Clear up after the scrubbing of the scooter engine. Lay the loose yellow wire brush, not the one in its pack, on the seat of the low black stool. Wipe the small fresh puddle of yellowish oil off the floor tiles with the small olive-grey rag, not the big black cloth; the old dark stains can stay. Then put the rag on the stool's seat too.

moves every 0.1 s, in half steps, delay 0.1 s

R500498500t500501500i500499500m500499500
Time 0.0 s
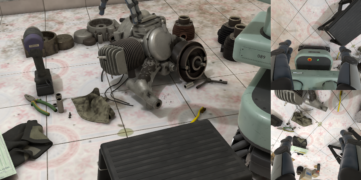C534 R485610537500600500585500447126t500425646i512574647m488574647e509555531 L587584381500600500416500554126t500575645i512426647m488426647e605534395

R495510502499506502500t500512500i500488500m500488500
R484532508501518503500
R472554515502530505500t500510499i500490499m500490499 L501498498
R464570520501538507500t500507499i500490499m500490499
R460578523503544510500t500506500i500489500m500489500
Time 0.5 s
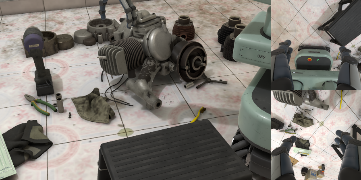C534 R482616538499600501579502438105t500438646i512560647m488560647e507558531 L587585381500600500416500554126t500575645i512426647m488426647e605534395

R458580524502546512500t500506500i500495500m500495500
R458582524500548511500t500506500i500496500m500496500
R457582526500548511500t500499500i500497500m500497500
R457582526500548511500t500509501i500488500m500488500
R457582526500548511500t500503500i500499500m500499500
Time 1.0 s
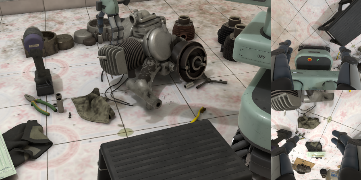C534 R472635544492600503551507414086t500445646i512549647m488549647e502575535 L587584381500600500416500554126t500575645i512426647m488426647e605534395

R457584526497548512500t500508500i500496500m500496500
R457586526497548512500t500499499i500505500m500505500
R455588525497548512500
R455588525497546512500
R455590525497546512500
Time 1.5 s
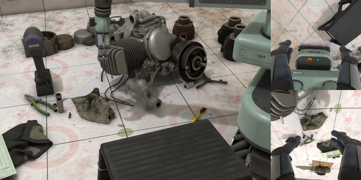C534 R464651549486599505522508403084t500449645i512550647m488550647e497588539 L587584381500600500416500554126t500575645i512426647m488426647e605534395

R457594526495546513500
R457598526495548513500
R459602526495548513500
R463602526495544513500
R468604526493540512500
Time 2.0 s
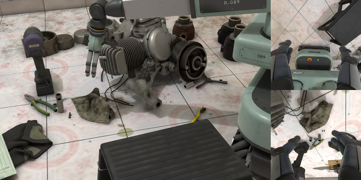C534 R454673555479598507485504401085t500448645i512550647m488550647e490609543 L587584381500600500416500554126t500575645i512426647m488426647e605534395

R476598522494532510500
R484588517496524509500
R492564510498514506500
R496536505
hold
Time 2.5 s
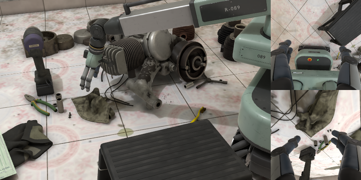C534 R451689558476597508469500405085t500448645i512550647m488550647e489622546 L587584381500600500416500554126t500575645i512426647m488426647e605534395

hold
hold
hold
hold
hold
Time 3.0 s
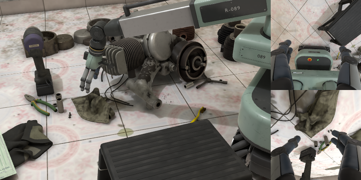C534 R451691558475597508469500405085t500448645i512550647m488550647e488624546 L587584381500600500416500554126t500575645i512426647m488426647e605534395

R501494498
hold
hold
hold
hold
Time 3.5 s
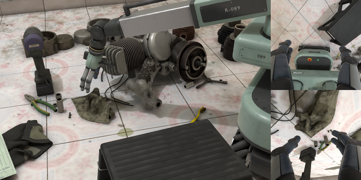C534 R451690558475597508469500405085t500448645i512550647m488550647e488624546 L587584381500600500416500554126t500575645i512426647m488426647e605534395

R500504500 L500504500
R500516500e500520500 L500518500e500520500
R500534500e500536500 L500536500e502536501
R500544500e500548500 L503546499e500548500
R500540500e500544500 L503544499e500546500
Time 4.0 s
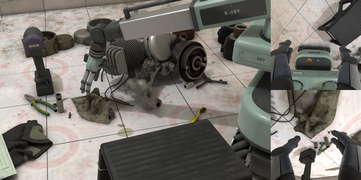C534 R451694558475597508469500405085t500448645i512550647m488550647e488627546 L587588381500600500416500554126t500575645i512426647m488426647e605537395

R500528500 L501530498
hold
L500504500
hold
hold
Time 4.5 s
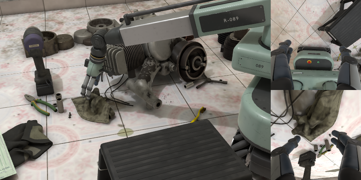C534 R451699558475597508469500405085t500448645i512550647m488550647e488632546 L587593381500600500416500554126t500575645i512426647m488426647e605542395

hold
R500518500
R500540500
R499560502
R499568502
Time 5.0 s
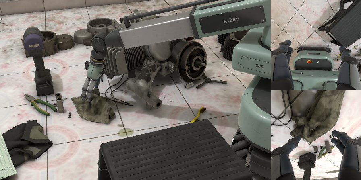C534 R450703558475597508469500405085t500448645i512550647m488550647e488635546 L587593381500600500416500554126t500575645i512426647m488426647e605543395

R500568500
R500560500
R500548500
R500536500
hold
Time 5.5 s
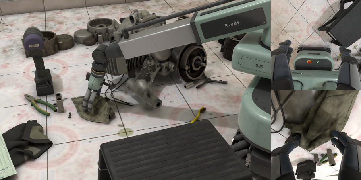C534 R450716558475597508469500405085t500448645i512550647m488550647e487646546 L587593381500600500416500554126t500575645i512426647m488426647e605543395

R500510500
hold
hold
hold
R500506500
